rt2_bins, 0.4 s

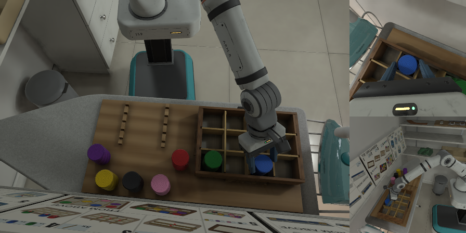R 749 345 962, 47 21 -86, 40 -92 0, 61. Base. Camera 892 113 1649, -39 -2 -92, 3 100 -3

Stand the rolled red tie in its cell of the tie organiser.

0 110 107 158 128 130 131 95 128 128 128
